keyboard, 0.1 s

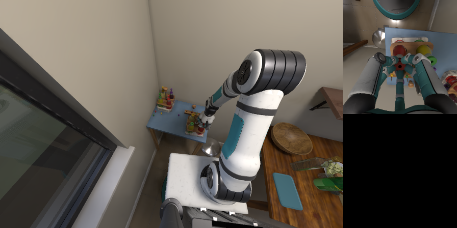R 246 779 422, 0 100 0, -41 0 91, 21, tips 0 -18 146, 17 -6 145, 11 15 145, -10 15 145, -17 -6 145. Base. Camera 945, 0 83 55, 100 0 0

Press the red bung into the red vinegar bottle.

> f3 x15
